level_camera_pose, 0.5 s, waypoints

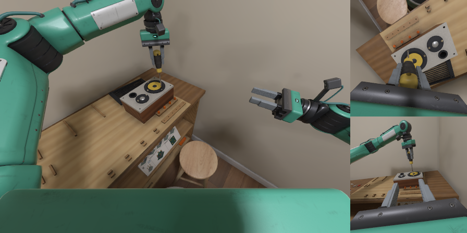R 281 270 318, -87 0 50, 50 0 87, 48. L -80 257 543, 0 100 0, -98 0 -20, 33. Base. Head 0 50. Camera 538, 0 77 63, 100 0 0
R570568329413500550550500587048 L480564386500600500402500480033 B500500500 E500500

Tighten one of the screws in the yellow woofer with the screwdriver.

R570568330 L480564386500600500473500404000
